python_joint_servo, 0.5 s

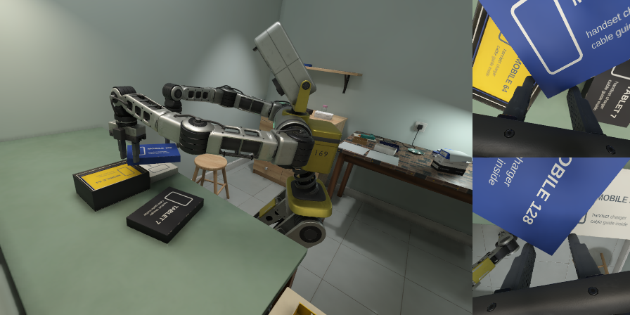R joints 99 0 -89 57 97 -96 -20, 513 30 159, 0 0 -100, 98 -21 0, 44. L joints 95 22 -81 48 86 -101 -77, 596 210 159, 0 0 -100, -98 21 0, 44. Torso joints 335. Base. Camera 167 875 526, 8 -91 -41, -98 -14 11
right.servo_j([1.726, 0.000, -1.545, 1.003, 1.690, -1.675, -0.345])
right.gripper.move(0.044)
left.servo_j([1.650, 0.380, -1.409, 0.830, 1.495, -1.762, -1.339])
left.gripper.move(0.044)
torso.move(0.335)
base.move(0.000, 0.000, 0.000)

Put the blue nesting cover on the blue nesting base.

right.servo_j([1.726, 0.000, -1.544, 1.004, 1.689, -1.671, -0.339])
left.servo_j([1.649, 0.382, -1.406, 0.837, 1.499, -1.762, -1.338])
base.move(0.000, 0.000, -0.297)
